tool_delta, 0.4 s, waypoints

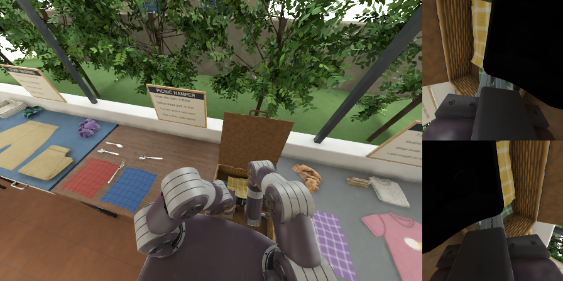R 236 892 317, 19 73 66, 20 -69 70, 6. L 121 892 349, 19 73 66, -19 69 -70, 12. Base. Head 15 48. Camera 957, 0 74 67, 100 0 0

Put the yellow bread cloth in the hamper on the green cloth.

R500500500500499499515 L500500500500500500504 B500500500
